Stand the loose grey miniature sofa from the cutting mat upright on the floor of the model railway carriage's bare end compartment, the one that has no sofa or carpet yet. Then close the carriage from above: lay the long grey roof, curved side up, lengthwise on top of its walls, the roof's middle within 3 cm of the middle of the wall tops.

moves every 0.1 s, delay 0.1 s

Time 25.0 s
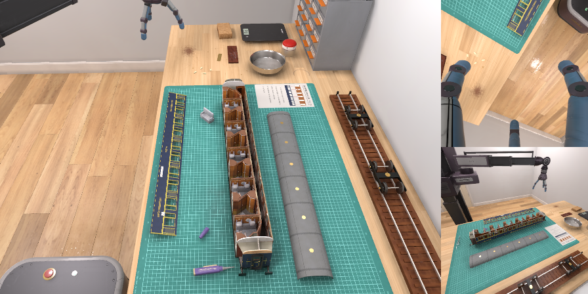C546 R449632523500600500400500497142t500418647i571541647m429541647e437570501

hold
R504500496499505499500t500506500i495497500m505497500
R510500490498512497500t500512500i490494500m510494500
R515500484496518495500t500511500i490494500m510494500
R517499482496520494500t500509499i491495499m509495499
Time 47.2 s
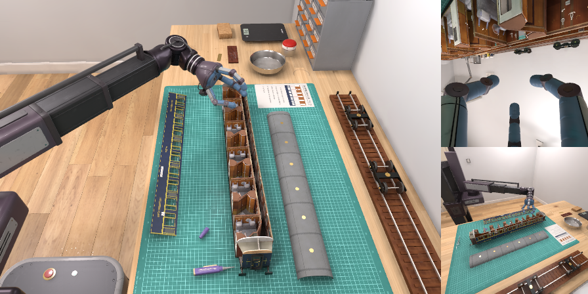C546 R518649446579531447560447560056t500464646i531518647m469518646e453630460

R516500487513516491500
R515501488513515491500
R515501487513515490500
R515502487513515490500
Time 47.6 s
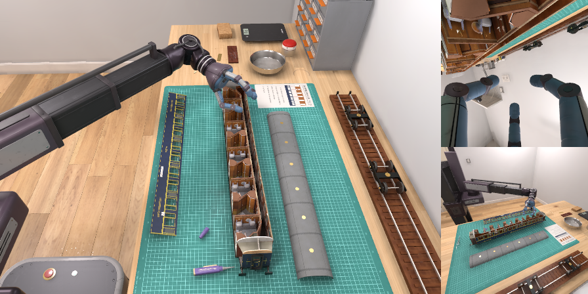C546 R524649441572531438562432538056t500464646i531518647m469518646e462630461

R516502488513516490500
R516503488513516490500
R516503487512516489500
R516504487512515489500
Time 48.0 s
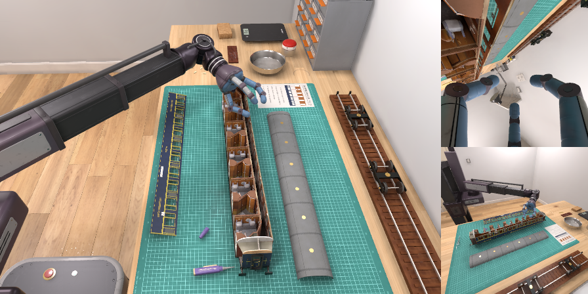C546 R529650436563533430558420514056t500464646i531518647m469518646e472630462

R516506487512516489500
R516507486512516490500
R515508487512516490500
R515510486512516490500
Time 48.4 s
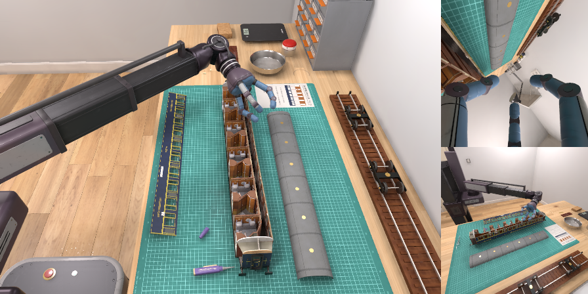C546 R534652431553536423547412491056t500464646i531518647m469518646e483630461

R515513487513515491500
R515517487514515493500
R513523487516513496500
R511528488518511499500
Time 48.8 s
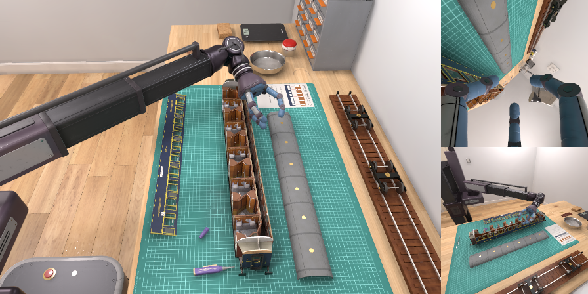C546 R539657426543544421533411469056t500464646i531518647m469518646e494630459

R509533489520509502500
R507533490520507504500
R506528492517505505500
R504521495513503504500
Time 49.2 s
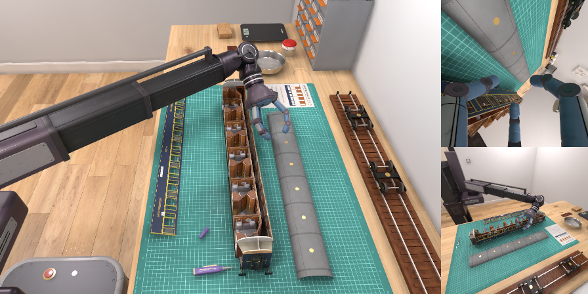C546 R542668422533561428528421445056t500464646i531518647m469518646e502630452

R502512498
hold
R500502500501500500500
hold
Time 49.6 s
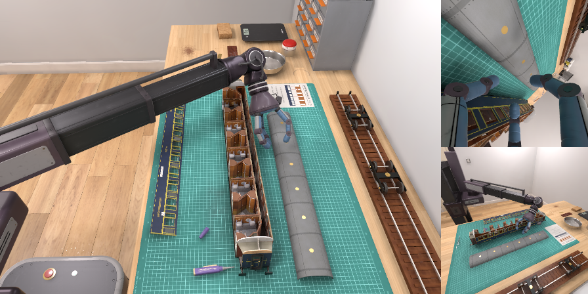C546 R543673421529570435529429436056t500464646i531518647m469518646e505630447

hold
R501510498507500503500
R503519496513500506500
R504525495518500508500
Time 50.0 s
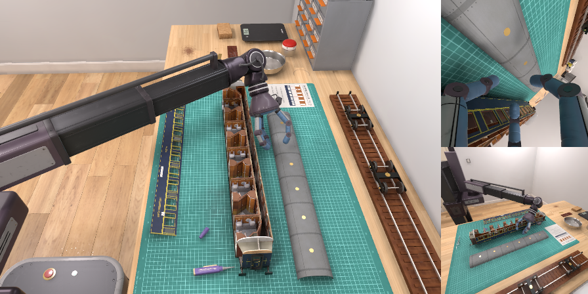C546 R544675421527574438530432433056t500464646i531518647m469518646e505630446

R505524496519500508500
R511517498514500506500
R518508500
R524502502
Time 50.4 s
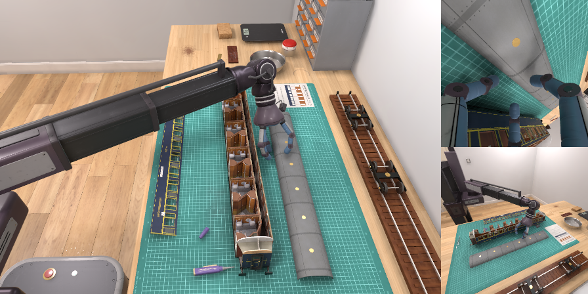C546 R546683420521586454535449421056t500464646i531518647m469518646e511630436

R525500503
R525500502
R525500502
R525500502
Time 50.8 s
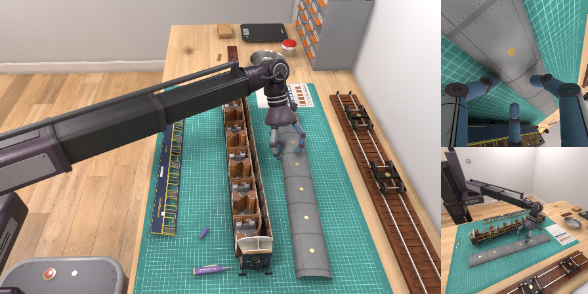C546 R555683421520587455535450421056t500464646i531518647m469518646e520630436

R525499502
R526499502
R523499503
R510494504495500498500
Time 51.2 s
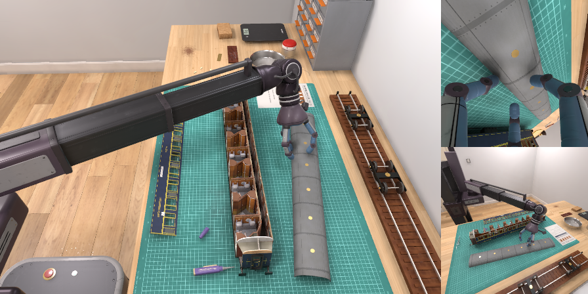C546 R564683421520587454535450421056t500464646i531518647m469518646e528630437

R497488505491500495500
R490482505487500493500
R492480504486500493500
R496482503488500495500
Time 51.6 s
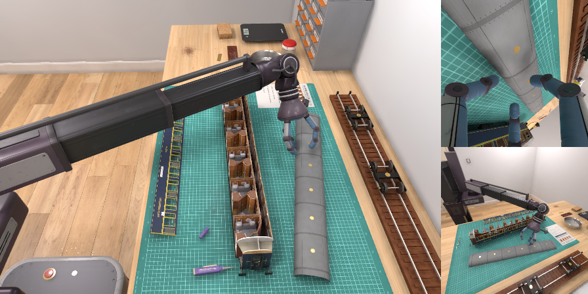C546 R564679422525580445532440427056t500464646i531518647m469518646e528630443

R498486503491500496500
R499491502494500498500
R500496501
hold
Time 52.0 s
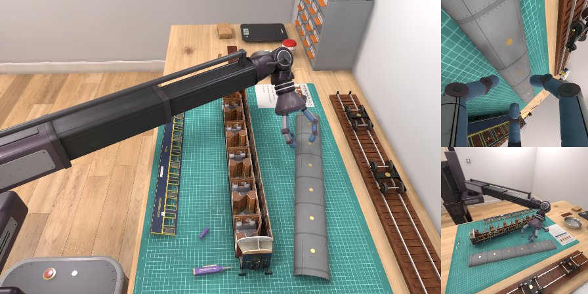C546 R563674423528573437529431434056t500464646i531518647m469518646e525630449

hold
hold
R500498484501497493500t500504500i496497500m504498500
R500495469503493486500
R498492456505491481500t500504500i496497500m504498500
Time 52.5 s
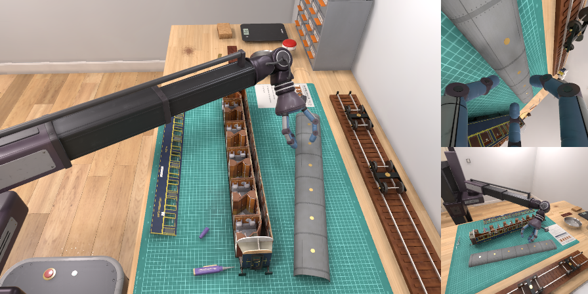C546 R564674421532571438528430434053t500466646i530517647m471517646e524630448

R498490456507490481500t500504500i496498500m504498500
R499491457509490482500t500504500m503498500
R499492457511490483500t500502500i497499499
R499493457513490485500t500506498i491495497m508495497
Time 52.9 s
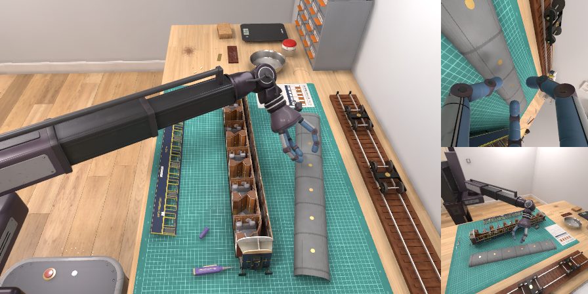C546 R564671405555566449520430431043t500471646i525515647m475515646e510630428

R498494457514489486500t500501500i499499500m501499500
R498495458515489488500t500504499i495497498m505497498
R498495457517489490500t500498502i503502502m497502502
R499496457518489492500t500499501i503502501
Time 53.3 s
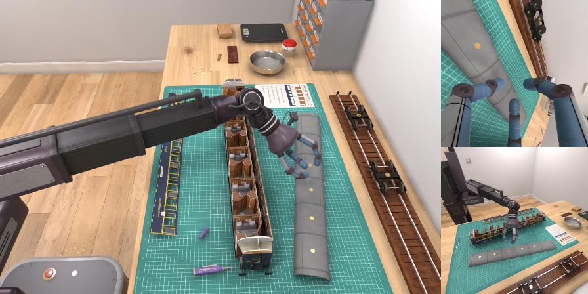C546 R563669391571563468518440422034t500474645i521512645m479512645e498630404

R499497457518489494500t500498501
R499498457519489496500
R499499458519489498500
R499499457519489499500
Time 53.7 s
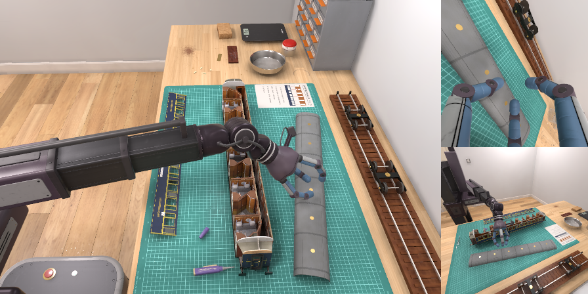C546 R563668376578562493526458413040t500472647i524514646m476514647e491630378

R499499457519489501500
R499499457519489503500
R499499458519489504500
R499500459519489506500
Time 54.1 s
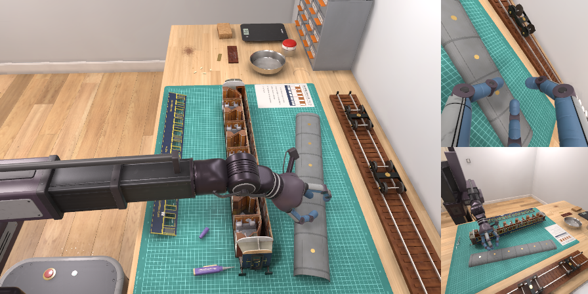C546 R563668361577562518538479410040t500472647i524514646m476514647e490630352

R499500459518489508500
R499500458518489509500
R498499458517489510500
R498500458516489512500
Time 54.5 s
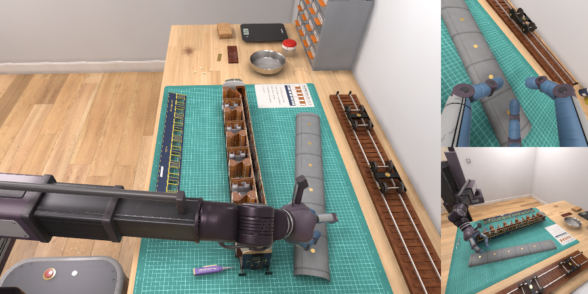C546 R562668347567562541550503414040t500472647i524514646m476514647e495630328

R499501458514489514500
R499503458512489515500
R499503459510489516500
R499503465507491514500
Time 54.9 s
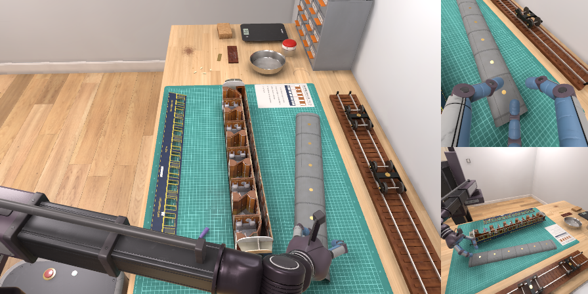C546 R560668333550563560559526423040t500472647i524514646m476514647e504630305

R499502474505493511500
R499501486
R499501494501498503500
R500500499
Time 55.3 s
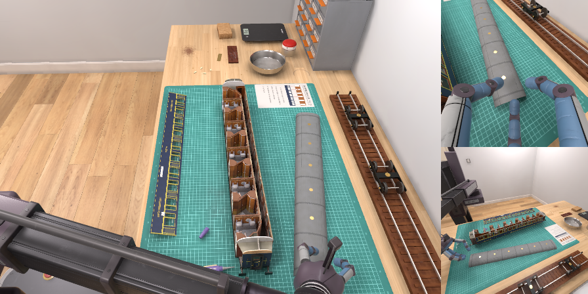C546 R560669324538564567561538430040t500472647i524514646m476514647e512630290

hold
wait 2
R500501500
R500505500e500505501
R500513500e500513501
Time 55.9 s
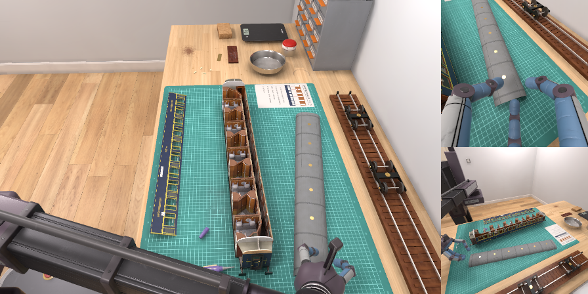C546 R560669324537564567561538430040t500472647i524514646m476514647e513630290

R500523500e500521501
R500529500e500526501
R500530500e500527501
R500527500e500527500
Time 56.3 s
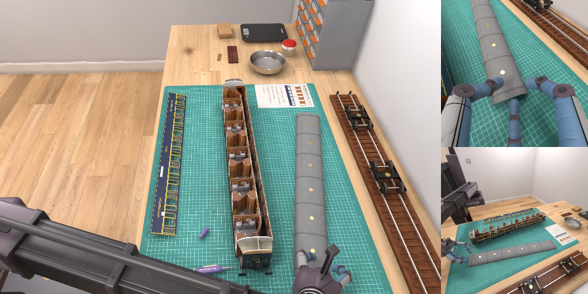C546 R560677324537564567561538430040t500472647i524514646m476514647e513636290

R500519500e499520500
hold
hold
hold
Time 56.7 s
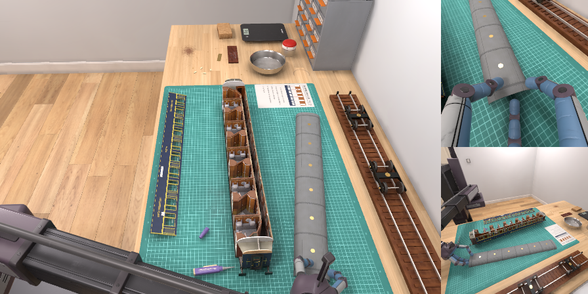C546 R560683324537564567561538430040t500472647i524514646m477514647e513644290

Rm499500500
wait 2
R498501502500501501500
R497501504
R498501508
R500501511500501500500
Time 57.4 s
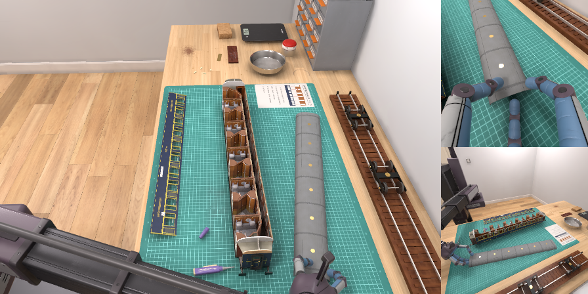C546 R559683325537564567560539430039t500472647i524514646m477514646e512644291

R502501514
R503500515m497501500
R503500512
R502498508m495502501
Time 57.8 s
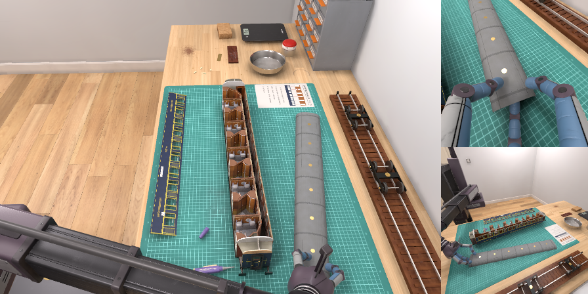C546 R559684329537565566559538429038t500472647i524514646m479513646e512644295

R501492504504500498500m494502502
R500484502508500495500
R499479501511500494500m495501502
R498478500512500494500
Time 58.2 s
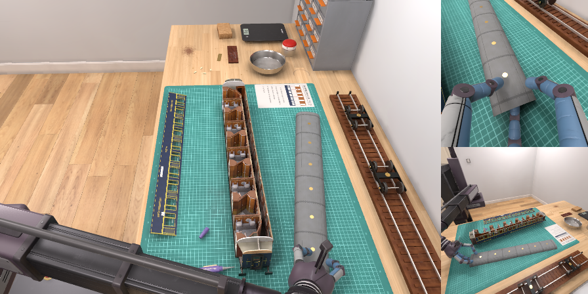C546 R560682331539562568560539431042t500472647i524514646m474515647e512644295

R499485500508500496500m500499500
R500492500m502499499
Rm503498499
Rm504498499
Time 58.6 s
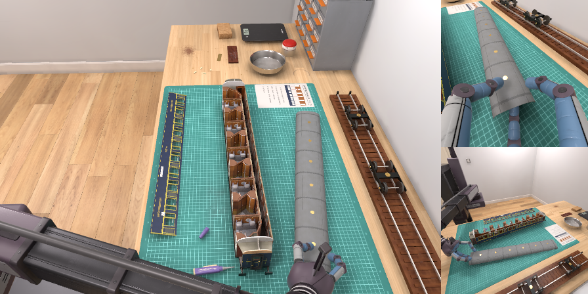C546 R559676331542552574562543435043t500472647i524514646m472516648e510644292

Rm504498499
hold
R500496500m504498498e500497500
R500489500e500489500
R500481500e500482500
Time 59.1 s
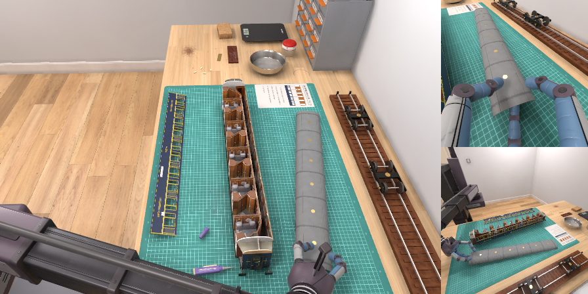C546 R560676331542552574562543435041t500472647i524514646m475514647e510644292

R500478500e500479500
R500482500e500483500
hold
hold
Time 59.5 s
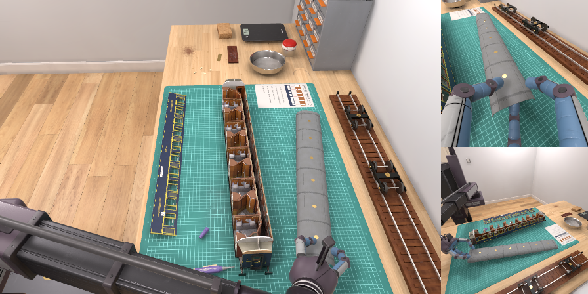C546 R560669331542552574562543435040t500472647i524514646m476514646e510637292

hold
R494488502506500496500m502500500
R488475504512499493500
R480468506515499491500
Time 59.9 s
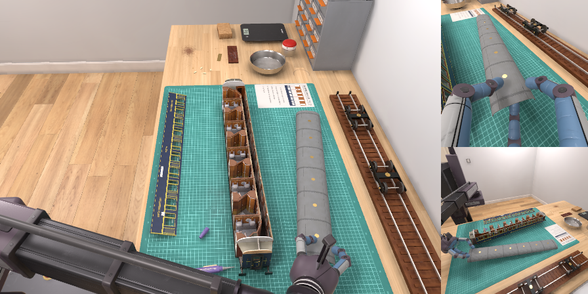C546 R559667331542550575563543435040t500472647i524514646m476514646e509636292

R474469507515499492500m501499500
R469473509513500493500
R466476512511500494500
R465480515509500495500m500499500
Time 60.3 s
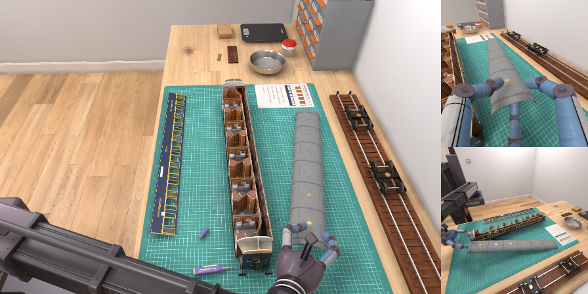C546 R551656334546532583568547444040t500472647i524514646m477514646e499636291

R465483518508500496500
R465485519507500496500
R464487520506500497500
R464490520505500497500
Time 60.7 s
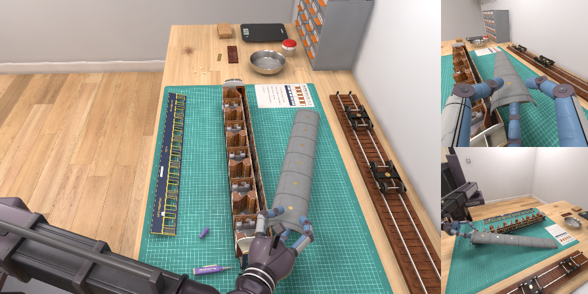C546 R539649340548521585570549448040t500472647i524514646m476514647e486636295

R463492521504500498500
R464493522
R464494523502500499500
R464496524
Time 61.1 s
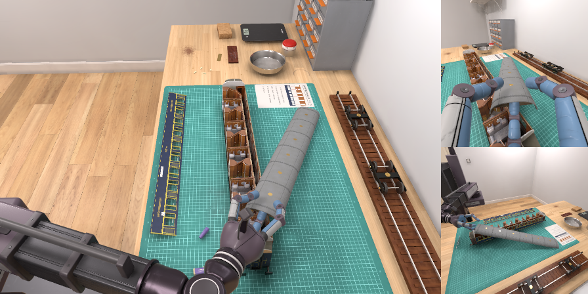C546 R526646347548516586572549451040t500472647i524514646m476514647e472637302

R466499523
R476504515499499501500
R488509505497499502500
R496513498495500503500
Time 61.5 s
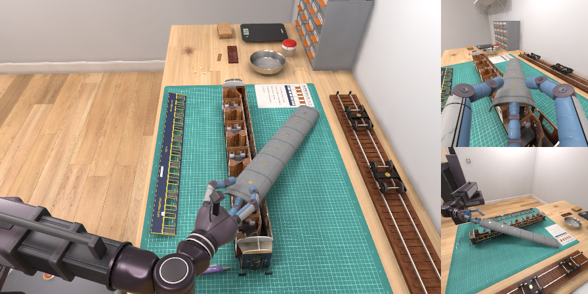C546 R514646355548515586572549451040t500472647i524514646m476514647e460636309

R498515497494500503500m500501500
R498514498494500503500
R498513497494500503500
R495508493
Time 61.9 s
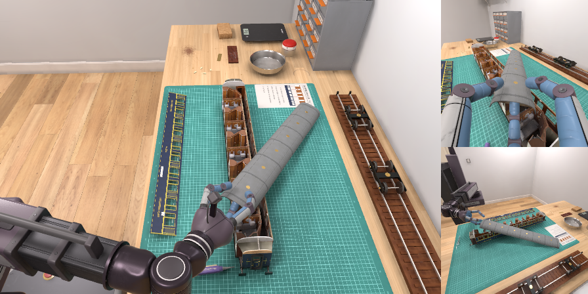C546 R513650354548523585570549448040t500472647i524514646m476514647e460636309

R493503489
R491499485500500500500
R492497486501500500500
R494498490
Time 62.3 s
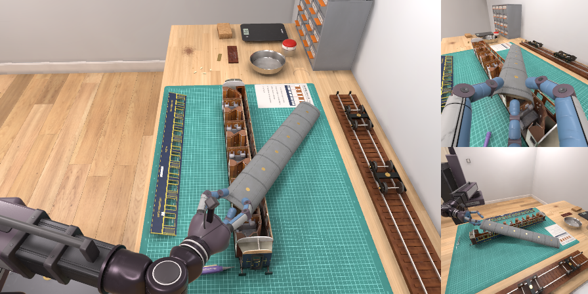C546 R511652351547526584569548446040t500472647i524514646m476515647e458636307

hold
hold
hold
R500499500
R500496500e500496500
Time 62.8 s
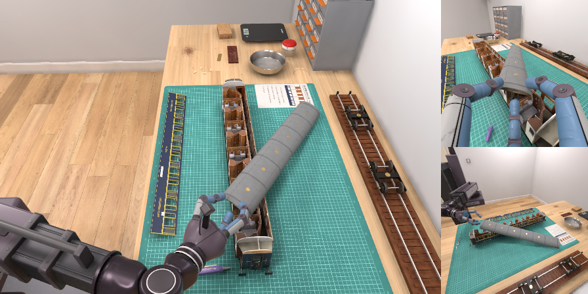C546 R509652349547525584569549447040t500472647i524514646m476515647e456636304

R500491500e500491500
R500483500e500484500
R500477500e500478500
R500470500e500474500
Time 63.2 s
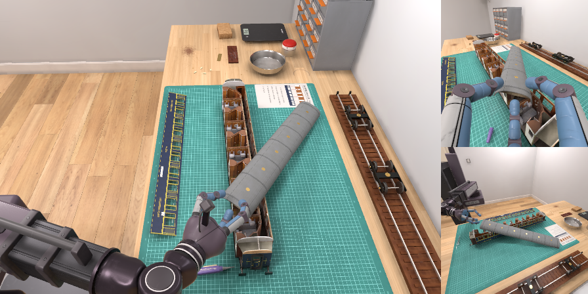C546 R509648349547525584569549447040t500472647i524514646m476515647e456634304

R500465500e500473499
R500465500e500473499
R500468500499500500500e500473500
R500470500e500473500
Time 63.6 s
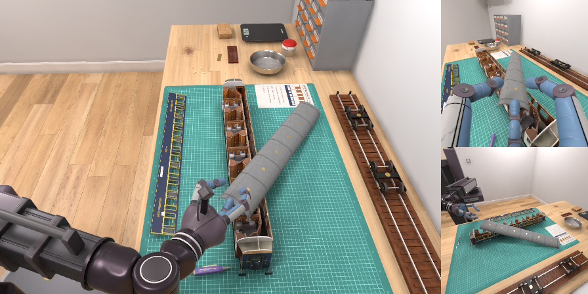C546 R509637348548523585570549448040t500472647i524514646m476515647e456624304

R500471500e500473500
R500470500e500473500
R500471501e500473500
R500469501e500473500
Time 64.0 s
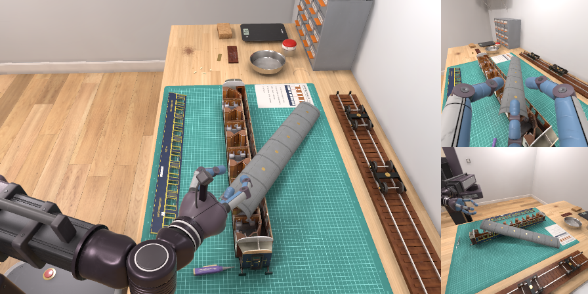C546 R509627348548523585570548447040t500472647i524514646m476515647e456614304

R500470500e500473500
R500470500e500473499
R500470500e500473499
R500473500e500473500
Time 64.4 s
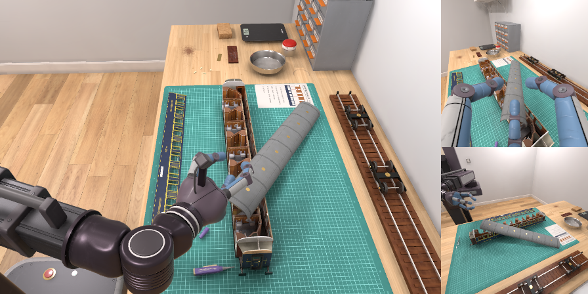C546 R509617349548523585570548447040t500472647i524514646m476515647e456604304

R500478500e501474501
R500486500e501482500
hold
hold
